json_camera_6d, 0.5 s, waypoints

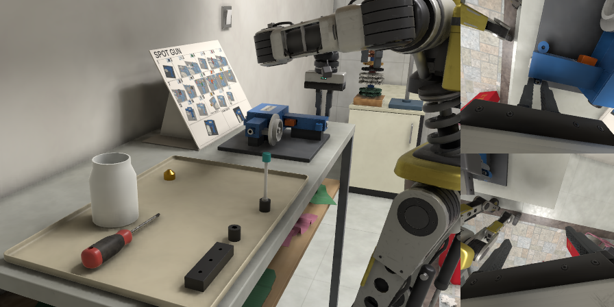R 435 -287 1428, -1 95 31, -4 -31 95, 110. L 273 -119 1358, -1 95 32, -92 -13 37, 15. Base. Camera 391, 1 -95 -31
{"right": {"position": [0.435, -0.287, 1.428], "rotation": [-0.999, 0.005, -0.039, -0.039, -0.313, 0.949], "gripper": 0.110}, "left": {"position": [0.273, -0.119, 1.358], "rotation": [-0.391, 0.290, -0.873, -0.920, -0.129, 0.369], "gripper": 0.015}, "base": [0.000, 0.000, 0.000]}

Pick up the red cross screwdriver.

{"right": {"position": [0.435, -0.287, 1.428], "rotation": [-0.999, 0.005, -0.039, -0.039, -0.313, 0.949], "gripper": 0.110}, "left": {"position": [0.268, -0.139, 1.344], "rotation": [-0.326, 0.298, -0.897, -0.945, -0.109, 0.307], "gripper": 0.015}, "base": [0.000, 0.000, 0.000]}
